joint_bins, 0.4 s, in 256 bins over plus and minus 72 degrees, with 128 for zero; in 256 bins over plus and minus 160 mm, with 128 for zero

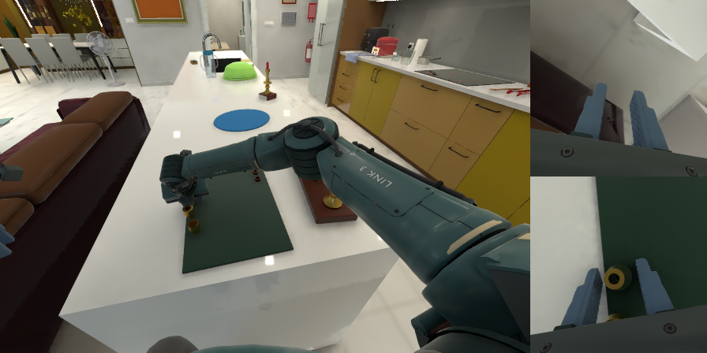R joints 89 2 -112 61 -111 59 74, 630 5 28, 50 -3 -87, -5 -100 0, 37. L joints 101 53 -105 78 -83 85 -51, 530 361 121, 0 1 -100, -97 -25 0, 27. Torso joints 444. Base. Head -22 38. Camera 109 -32 485, 73 -29 -62, -37 -93 0

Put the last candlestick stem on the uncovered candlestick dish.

128 128 128 128 128 128 128 1 128 128 128 128 128 128 128 62 128 128 128 128 128 128
